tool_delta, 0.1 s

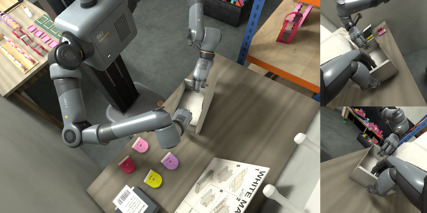R -28 809 349, 4 99 11, 44 -12 89, 32, tips 17 23 123, 26 71 125, 6 71 125, -13 40 66. L 58 810 538, -5 99 -11, 37 12 92, 33, tips 17 -22 123, 26 -72 124, 6 -72 125, -13 -40 66. Base. Camera 869, -13 87 47, 99 15 0

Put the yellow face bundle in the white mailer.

R500503475507500500503t500498500i500502500m500502500r500500500 L500497475493500500503t500502500i500499500m500499500r500500500 B500500500
